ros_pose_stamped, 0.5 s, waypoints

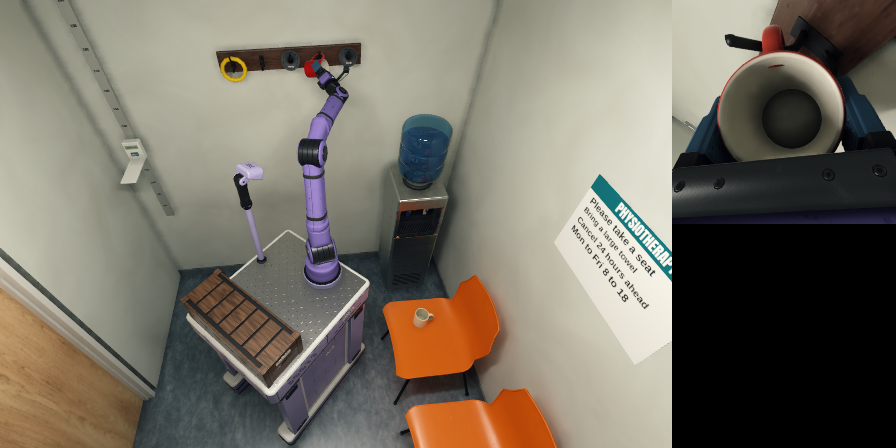R 765 357 1683, 34 87 35, 73 -1 -68, 78. Camera -532 -802 2479, 52 43 -74, 63 -78 -2
pose: {position: {x: 0.7649, y: 0.3569, z: 1.6828}, orientation: {x: -0.559, y: -0.107, z: -0.439, w: 0.696}}
gripper: {position: 0.0779}

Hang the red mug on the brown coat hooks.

pose: {position: {x: 0.7657, y: 0.3564, z: 1.6831}, orientation: {x: -0.560, y: -0.108, z: -0.439, w: 0.694}}
gripper: {position: 0.0939}
